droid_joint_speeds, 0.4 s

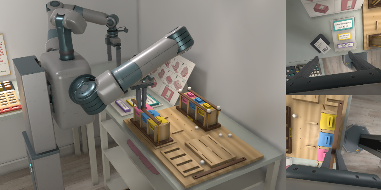R joints 118 8 -117 122 -76 57 13, 425 19 167, 0 0 -100, -100 0 0, 17. L joints -22 115 24 120 110 -78 38, 455 445 269, 0 0 -100, 0 -100 0, 128. Torso joints 702. Base. Camera -305 -1423 1040, 41 80 -45, 89 -46 -1

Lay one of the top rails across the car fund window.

[-0.03, -0.03, -0.06, 0.00, -0.06, -0.06, 0.03, 1.00, 0.00, 0.00, 0.00, 0.00, 0.00, 0.00, 0.00, 0.00, -0.002, 0.000, 0.000, 0.000]
